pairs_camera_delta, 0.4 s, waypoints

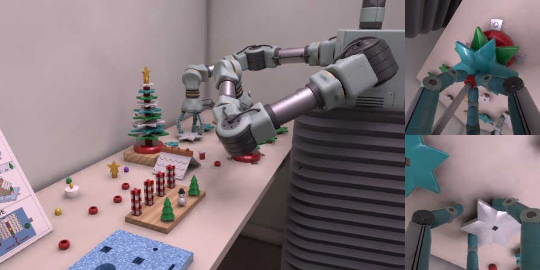R -45 -15 1470, -2 96 27, -23 26 -94, 58, tips 0 -25 147, 37 22 147, -38 22 147. L 157 -27 1210, 34 71 61, -51 69 -52, 16, tips 0 13 145, 16 -8 147, -16 -8 147. Base. Camera 455, 1 -95 -30

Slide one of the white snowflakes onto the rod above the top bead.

R: position x=+0 y=+0 z=+0 rotation rx=-0.1 ry=+0.0 rz=+0.0 grip=-6 thumb thumb_x=+0 thumb_y=+8 thumb_z=+0 index index_x=+0 index_y=+0 index_z=+0 middle middle_x=+1 middle_y=+0 middle_z=-1 | L: position x=+2 y=+10 z=+4 rotation rx=-0.2 ry=+0.1 rz=+0.1 grip=-15 thumb thumb_x=+0 thumb_y=-4 thumb_z=-2 index index_x=-14 index_y=+6 index_z=-7 middle middle_x=+13 middle_y=+4 middle_z=-6 | base forward=+0 left=+0 turn_left=+0.0
